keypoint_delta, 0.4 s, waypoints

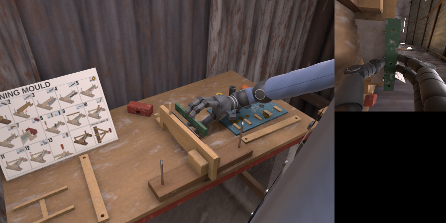R 77 665 865, -86 -1 -51, 1 -100 0, 26, tips 0 -24 176, 15 25 178, -15 25 178. Base. Camera 1593, -2 59 81, 100 3 0

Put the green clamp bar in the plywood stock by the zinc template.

R495524499500481499500510500t500517494i500487495m500486496 B500500500
